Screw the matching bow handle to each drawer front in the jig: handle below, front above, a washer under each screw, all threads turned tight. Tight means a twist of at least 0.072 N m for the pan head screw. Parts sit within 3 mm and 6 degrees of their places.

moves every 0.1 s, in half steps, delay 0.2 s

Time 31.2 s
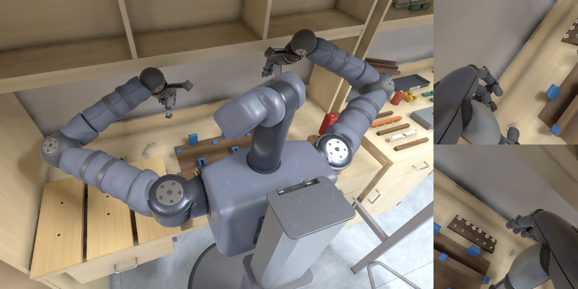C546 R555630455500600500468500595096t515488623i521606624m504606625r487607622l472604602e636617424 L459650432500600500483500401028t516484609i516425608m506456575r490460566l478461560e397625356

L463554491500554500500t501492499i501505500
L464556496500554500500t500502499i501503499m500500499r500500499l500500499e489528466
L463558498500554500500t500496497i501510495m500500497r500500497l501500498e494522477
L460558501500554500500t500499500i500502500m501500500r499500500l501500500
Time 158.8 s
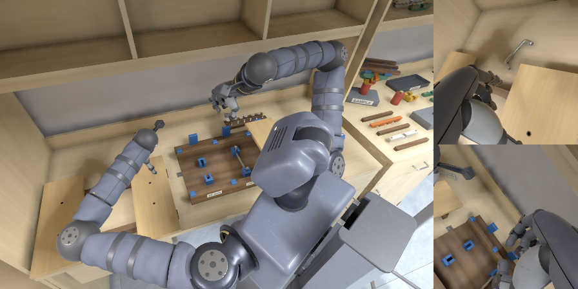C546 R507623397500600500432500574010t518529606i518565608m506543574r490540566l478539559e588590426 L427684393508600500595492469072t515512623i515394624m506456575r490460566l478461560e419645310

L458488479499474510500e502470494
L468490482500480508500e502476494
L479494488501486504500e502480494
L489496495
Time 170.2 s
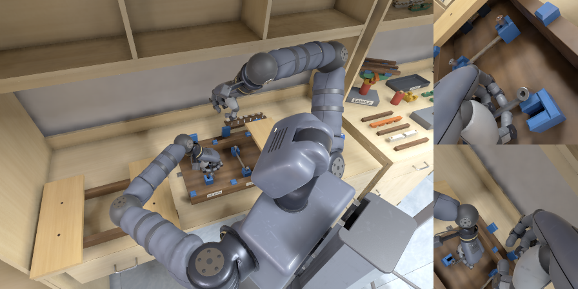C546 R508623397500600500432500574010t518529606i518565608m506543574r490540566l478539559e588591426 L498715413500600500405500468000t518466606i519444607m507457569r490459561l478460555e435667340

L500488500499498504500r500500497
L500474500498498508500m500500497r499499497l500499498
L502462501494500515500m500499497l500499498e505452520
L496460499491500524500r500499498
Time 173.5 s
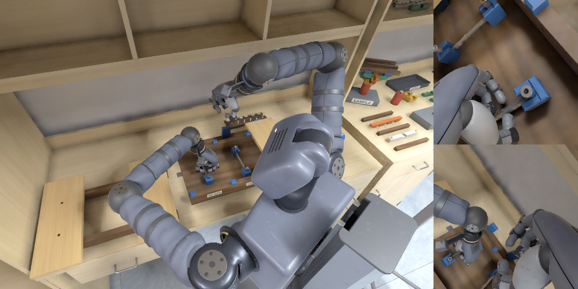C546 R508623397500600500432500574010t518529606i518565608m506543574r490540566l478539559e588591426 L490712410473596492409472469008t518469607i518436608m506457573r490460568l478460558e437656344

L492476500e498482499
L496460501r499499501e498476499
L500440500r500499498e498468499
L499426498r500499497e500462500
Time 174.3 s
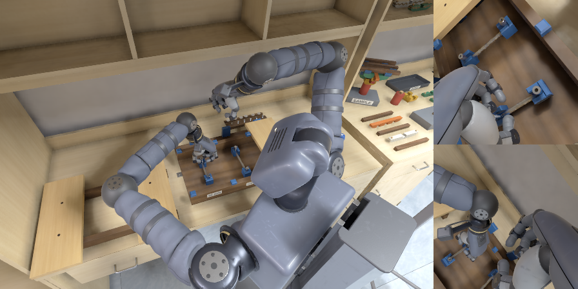C546 R507623397500600500432500574010t518529606i518565608m506543574r490540566l478539559e588591426 L488693409473596491409472469010t518471607i518435608m506457574r490459569l479461559e435646343

L441468445e462488437
L452476457e473492450
L474486476
hold
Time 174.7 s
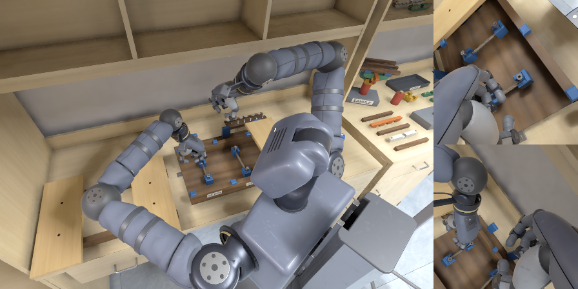C546 R507623397500600500432500574010t518529606i518565608m506543574r490540566l478539559e588591426 L477683398474596491409472468011t518471607i518435608m506457574r490459567l479461559e428641332

hold
hold
hold
B493500493
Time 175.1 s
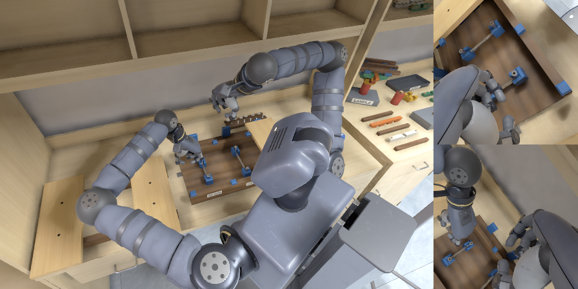C546 R507623397500600500432500574010t518529606i518565608m506543574r490540566l478539559e588590426 L474682396473596491409472469011t518471607i518435608m506457574r490459567l479461559e426640329

B482500482
B468501468
B457502456
R510496495 L507496498 B447503446
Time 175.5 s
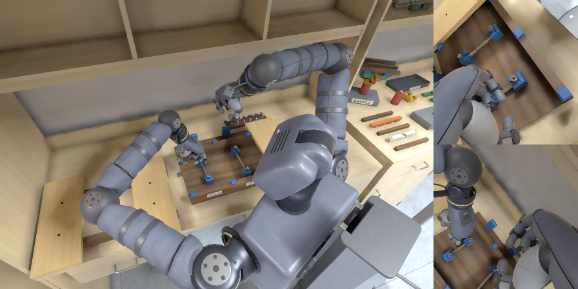C546 R515623394500600500436500577010t518529606i518565608m506543574r490540566l478539559e598590419 L482683395473596491408472473011t518471607i518435608m506457574r490459567l479461559e432641329

R505498497 L504498499 B441503441
B436504437
B435504436
B437504437
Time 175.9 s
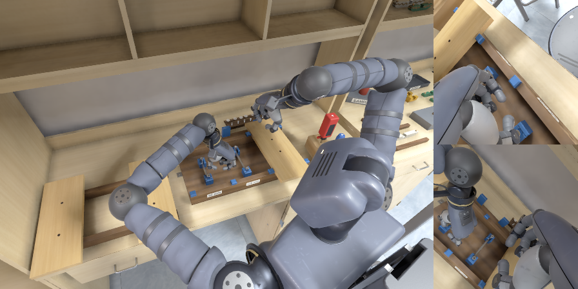C546 R545623380500600500450500587010t518529606i518565608m506543574r490540566l478539559e630591391 L513682387472596496405472489011t518471607i518435608m506457574r490459567l479461559e451640331

B442503443
B449503450
B458502460
B470501471
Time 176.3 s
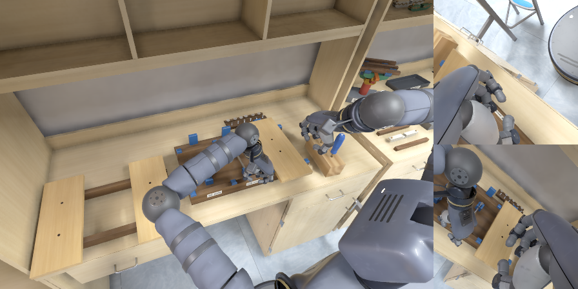C546 R572623360499600500466500594010t518529606i518565608m506543574r490540566l478539559e657591356 L541682373472596502404472506011t518471607i518435608m506457574r490459567l479461559e470640329

B483501485
R494502507 L495502503 B495500497
B500500512
B501500528
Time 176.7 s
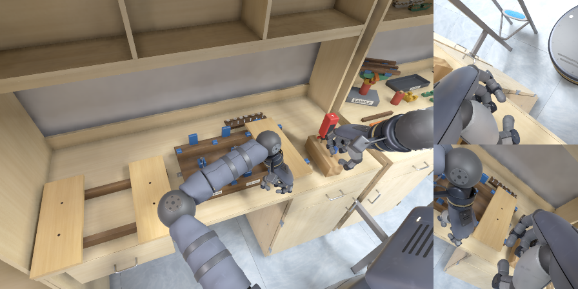C546 R579623352499600501471499596010t518529606i518565608m506543574r490540566l478539559e665590344 L549682366472596503405471511011t518471607i518435608m506457574r490459567l479461559e476640327

R499500498 L496500499 B500500543
R498498493 B500500556
B500500565
B500500571
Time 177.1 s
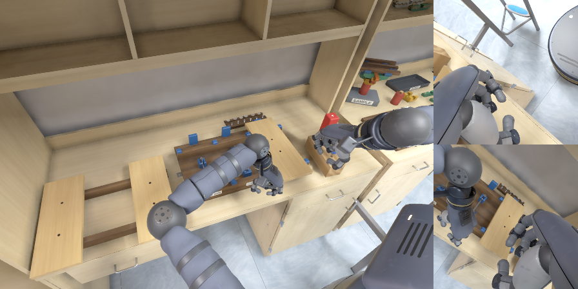C546 R570623352499600500462500593010t518529606i518565608m506543574r490540566l478539559e658591350 L539682363472596500404472502011t518471607i518435608m506457574r490459567l479461559e472640319

R498500501 L498500499 B500500572
B500500570
B500500563
B500500553
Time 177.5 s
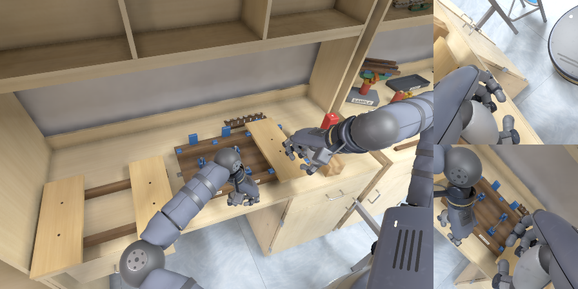C546 R549623346500600500442500581010t518529606i518565608m506543574r490540566l478539559e633590365 L516682349473596494406472480011t518471607i518435608m506457574r490459567l479461559e460641288

B500500540
R504500501 L503500503 B500500525
B500500510
R504500501 L503500503
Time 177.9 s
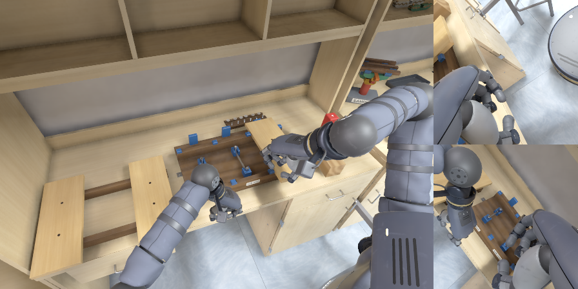C546 R539623341500600500433500574010t518529606i518565608m506543574r490540566l478539559e621590370 L506682341474596491409472469011t518471607i518435608m506457574r490459567l479461559e458641274

hold
hold
hold
hold
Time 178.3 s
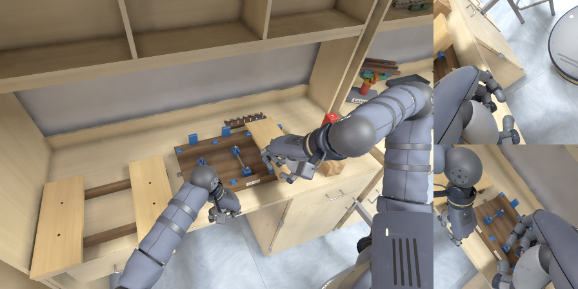C546 R539623341500600500432500573010t518529606i518565608m506543574r490540566l478539559e620590371 L506682340473596490409472468011t518471607i518435608m506457574r490459567l479461559e458641272

Lt500501501i499499502m500500501
Lt500508510i499490512m500501512r500500503l500500502
Lt500520517i499475517m499487534r499498526l502504514
Lt499532515i502466512m498457547r498471551l499488540
Lt500532506i504473503m499445536r497440549l493457546
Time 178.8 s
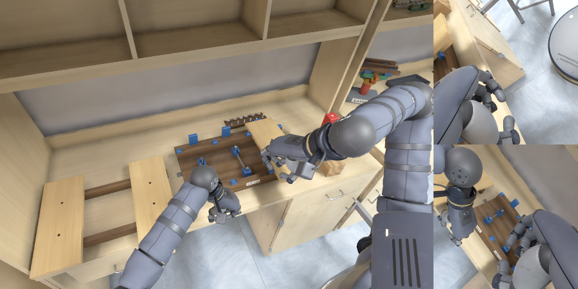C546 R539623341500600500432500573010t518529606i518565608m506543574r490540566l478539559e620590371 L506682340473596490409472468014t518473609i517431613m506458577r490460567l479461560e458641272

Lt498520500i503489500m499455516r499443527l492437527
Lt498509498i503495499m500476501r499463504l493450504
Lt498504500m500487500r500484498l500477495
Lt499502500m500493500l501492497
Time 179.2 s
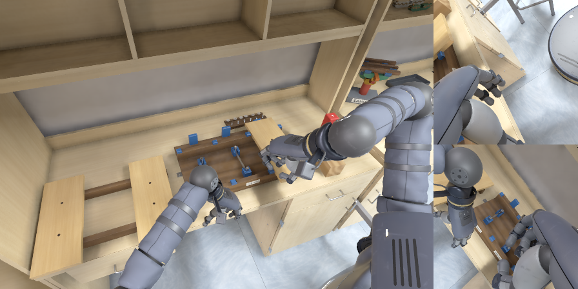C546 R539623341500600500432500573010t518529606i518565608m506543574r490540566l478539559e620590371 L506682340473596490409472468092t517509624i520397625m504406626r487409624l473424610e458641272

hold
Ll500496498
Ll499497498
hold
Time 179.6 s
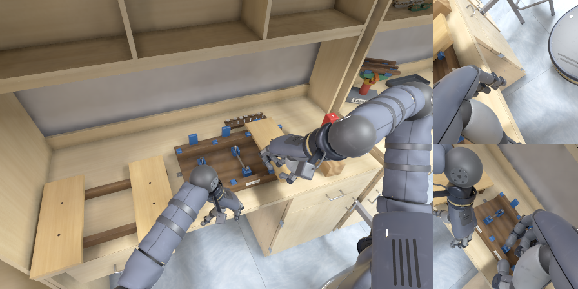C546 R539623341500600500432500573010t518529606i518565608m506543574r490540566l478539559e620590371 L506682340473596490409472468096t515513623i521398625m504394625r487394622l473398604e458641272

Lt500497501i500499500m500501500l500501501
L489492509506496502500t500486502i500507500m500509500r500509500l500506503
L471478527518492503500t500484501i500510500m500512500r500512500l500510505
L454462545529488506500i500511500m500512500r500511500l500508504
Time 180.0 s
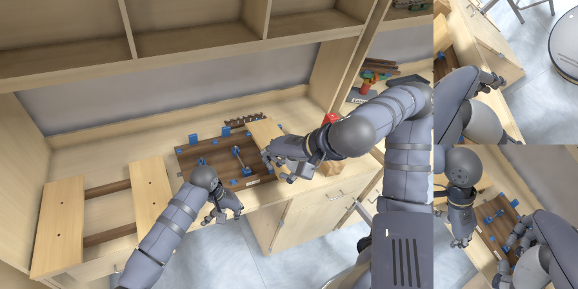C546 R539623341500600500432500573010t518529606i518565608m506543574r490540566l478539559e620590371 L506682341473596491410472468096t515511623i521398625m504394625r487394622l472398604e458641272

L440452557537484509500t500491500i500510500m500512500r500511500l500508503
L432448563541480508500t499487500i500511500m500512500r500511500l500510502e491484474
L429446567545480509500t500486500i500510500m500512500r500511500l500512501
L430446567545480511500t500489500i500510500m500512500r500512500l500508499
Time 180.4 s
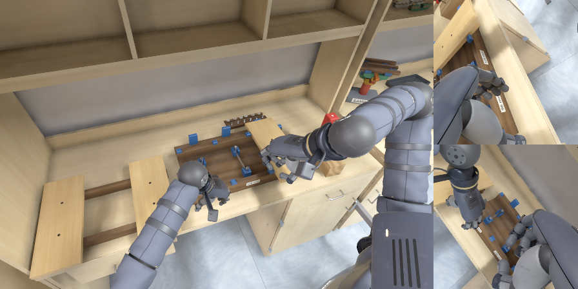C546 R539623341500600500432500573010t518529606i518565608m506543574r490540566l478539559e620590371 L495674351469595509415476453067t515494625i521413626m504411625r487410622l473411609e457639269

L430448567545480511500t500491500i500512500m500512500r500512500
L427446564545482511500t500501500i500502500m500501500r500508500l500503499
L426442555544482513500t500495499i500504499m500501499r500507500l500506500e494498484
L422436540543484517500t500498500i500504500m500505500l500504500e494492479
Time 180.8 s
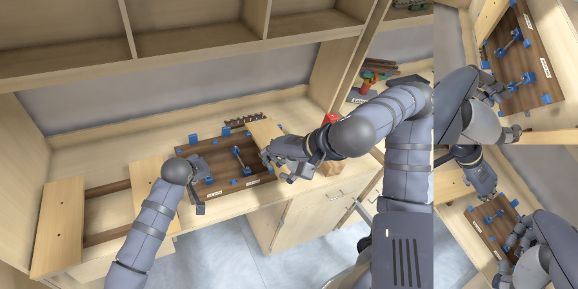C546 R539623341500600500432500573010t518529606i518565608m506543574r490540566l478539559e620590371 L479662367459585533425489435038t515480625i521427626m504426626r487425622l473422609e456637265

L420430525539486522500t500496500i500505500m500505500l500504500
L419428514537488523500t500498500m500505500
L418426511537488523500t500496499i500503499m500500499
L416428511537488523500t500492499i500504499m500502500
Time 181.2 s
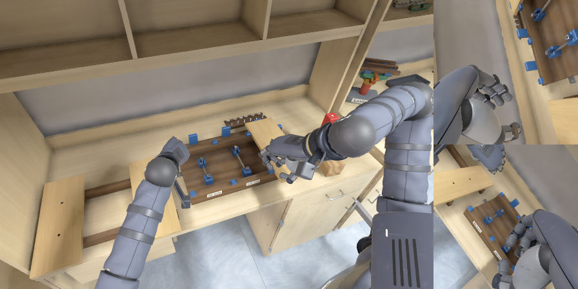C546 R539623341500600500432500573010t518529606i518565608m506543574r490540566l478539559e620591371 L460645376443563552434502425032t515477624i521431626m504429625r487430622l473428609e454636260

L416428511536488525500t500499500i500499500
L419428508536488527500t500502501
L418428501537490530500i500498500
L420430487535492537500t500502500
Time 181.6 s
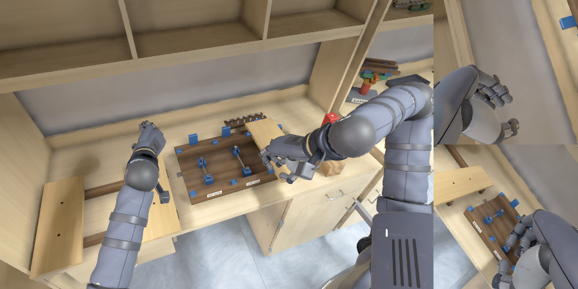C546 R539623341500600500432500573010t518529606i518565608m506543574r490540566l478539559e620591371 L444631378430540559439510422026t515473624i521432625m504431625r487430622l473428609e453637257

L425434472529494544500
L430434461527494550500
L431436457527494552500
L436450456520496552500
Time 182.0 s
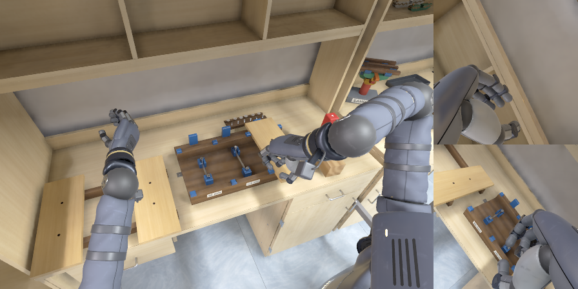C546 R539623341500600500432500573010t518529606i518565608m506543574r490540566l478539559e620591371 L427614374421505561440511421029t515475624i521431625m504431625r487430622l473428609e451640253

L442468456513498554500
L455490456505500556500
L465510455498502556500
L474522453492504556500
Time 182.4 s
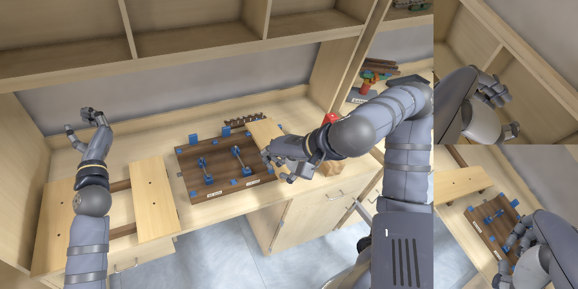C546 R539623341500600500432500573010t518529606i518565608m506543574r490540566l478539559e620591371 L414604365425466558439498420029t515476624i521431625m504431625r487430622l473428609e450642245

L476534453486504554500
L475548451481504551500
L473566450476504547500
L473584450471504542500
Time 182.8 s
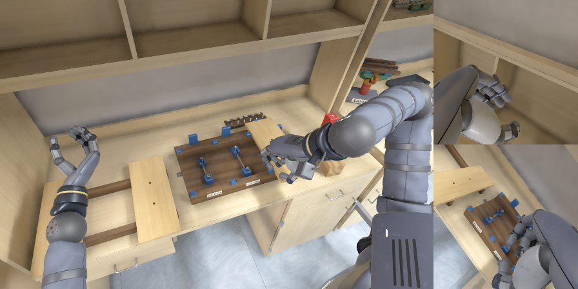C546 R539623341500600500432500573010t518529606i518565608m506543574r490540566l478539559e620591371 L408610354449443564446464424029t515476624i521431625m504431625r487430622l473428609e450639231

L474596453464502537500
L474604455461502533500
L475602457461502533500
L474602455462502531500
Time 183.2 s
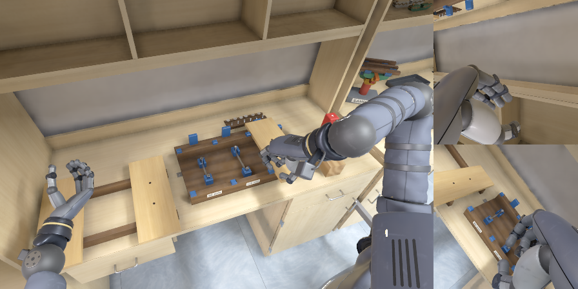C546 R539623341500600500432500573010t518529606i518565608m506543574r490540566l478539559e620591371 L403630344466448579459433438029t515476624i521431625m504431625r487430622l473428609e451637222

L474600453463500527500
L473596444463498520500
L472590438462498516500
L470584433463496512500
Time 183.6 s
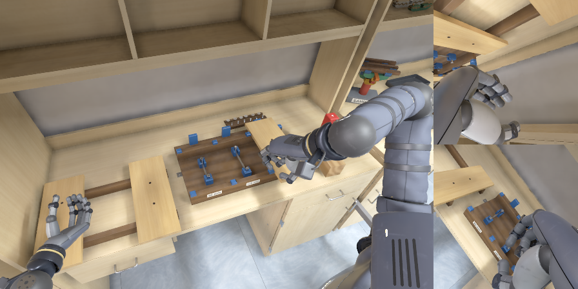C546 R539623341500600500432500573010t518529606i518565608m506543574r490540566l478539559e620591371 L399650335475463589473414457029t515476624i521431625m504431625r487430622l473428609e452636219

L470584433464496508500e506500479
L470584433462496508500e504512480
L470586433462494508500e503514482
L470584433464494508500e502516486
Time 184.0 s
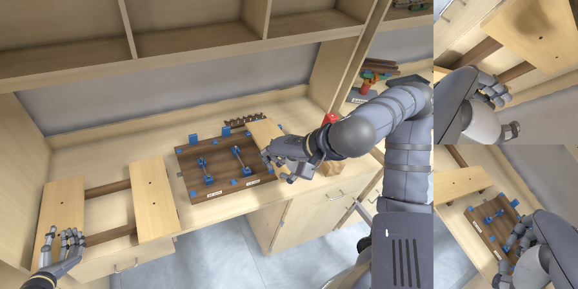C546 R539623341500600500432500573010t518529606i518565608m506543574r490540566l478539559e620591371 L393669321475486596481404481029t515476624i521431625m504431625r487430622l473428609e453636213

L470586433462494508500e501520490
L469582435464494508500
L470582437464494508500
L475572457471496506500e494514513
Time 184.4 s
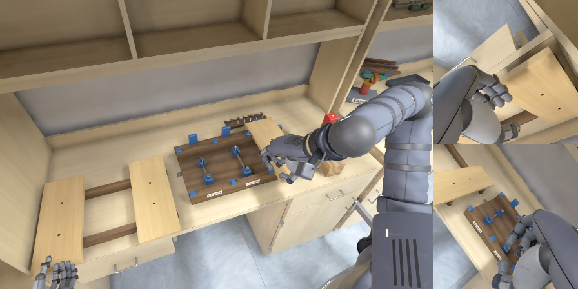C546 R539623341500600500432500573010t518529606i518565608m506543574r490540566l478539559e620590371 L386688307472511595487401507029t515476624i521431625m504431625r487430622l473428609e454640210

L479556492482498505500
L488536511
L495514511
hold
